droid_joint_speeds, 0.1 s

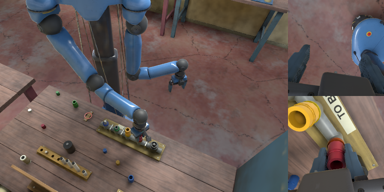R joints -47 41 53 0 -94 -170, 477 218 92, 0 0 -100, -60 80 0, 33. L joints 85 -9 122 0 -113 -70, 105 500 80, 0 0 -100, 26 -97 0, 94. Torso joints 773. Base. Camera 986 176 1135, -61 6 -79, 7 100 3

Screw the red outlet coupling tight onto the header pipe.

[0.00, 0.00, 0.00, 0.00, 0.00, 0.17, 0.76, 0.00, 0.00, 0.00, 0.00, 0.00, 0.00, 0.00, 0.000, 0.000, 0.000, 0.00]
